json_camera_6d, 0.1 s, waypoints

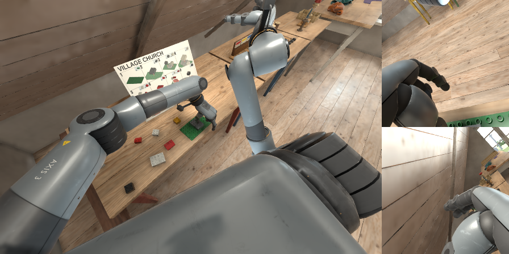R 165 -362 400, -52 -69 50, 84 -52 16, 96, tips 17 -13 122, 29 106 123, 6 107 125, -18 107 121. L 78 -15 661, 1 55 84, -92 -33 23, 48, tips 17 -2 124, 28 -91 125, 6 -44 75, -13 -40 67. Camera 602, 0 -54 -84
{"right": {"position": [0.165, -0.362, 0.400], "rotation": [-0.150, -0.509, -0.848, 0.838, -0.521, 0.164], "gripper": 0.096, "thumb": [0.017, -0.013, 0.122], "index": [0.029, 0.106, 0.123], "middle": [0.006, 0.107, 0.125], "ring": [-0.018, 0.107, 0.121]}, "left": {"position": [0.078, -0.015, 0.661], "rotation": [-0.400, 0.768, -0.500, -0.916, -0.328, 0.230], "gripper": 0.048, "thumb": [0.017, -0.002, 0.124], "index": [0.028, -0.091, 0.125], "middle": [0.006, -0.044, 0.075], "ring": [-0.013, -0.040, 0.067]}}

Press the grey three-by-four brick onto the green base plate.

{"right": {"position": [0.166, -0.362, 0.399], "rotation": [-0.150, -0.509, -0.847, 0.842, -0.515, 0.160], "gripper": 0.096, "thumb": [0.017, -0.013, 0.122], "index": [0.029, 0.106, 0.124], "middle": [0.006, 0.107, 0.125], "ring": [-0.018, 0.107, 0.121]}, "left": {"position": [0.056, -0.027, 0.684], "rotation": [-0.401, 0.771, -0.495, -0.916, -0.325, 0.236], "gripper": 0.049, "thumb": [0.016, -0.001, 0.124], "index": [0.028, -0.092, 0.125], "middle": [0.006, -0.044, 0.075], "ring": [-0.013, -0.040, 0.067]}}
